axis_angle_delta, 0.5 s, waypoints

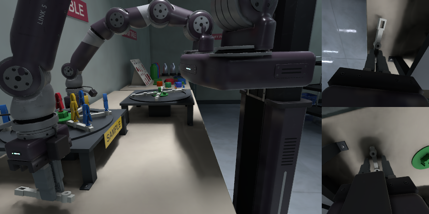R 581 -191 15, 1 1 -100, -16 -99 -1, 36. L 467 291 40, -1 -1 -100, -28 -96 1, 11. Base. Camera 267 624 291, -5 -96 -27, -100 7 -3

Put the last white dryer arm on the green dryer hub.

right position: 0.0 0.0 0.0; gripper: 0.0
left position: 0.0 0.0 0.0; gripper: 0.0
base: 0.0 0.0 0.0
